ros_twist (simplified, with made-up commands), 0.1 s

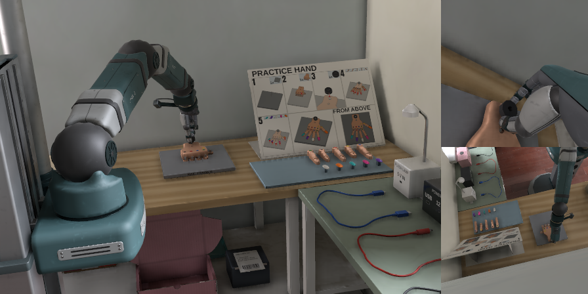R 330 719 58, 0 0 -100, 37 93 0, 13, tips 15 28 124, 15 67 125, 6 45 63. Base. Camera 169 -954 591, 14 94 -32, 98 -17 -6

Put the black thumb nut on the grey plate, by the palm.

twist: {linear: {x: 0.002, y: 0.002, z: -0.019}, angular: {x: 0.00, y: 0.00, z: 0.00}}
gripper: {position: 0.000}
thumb: {thumb_x: 0.000, thumb_y: 0.000, thumb_z: 0.000}
index: {index_x: 0.000, index_y: 0.000, index_z: 0.000}
middle: {middle_x: 0.000, middle_y: 0.000, middle_z: 0.000}
cmd_vel: {linear: {x: 0.000, y: 0.000}, angular: {z: 0.00}}
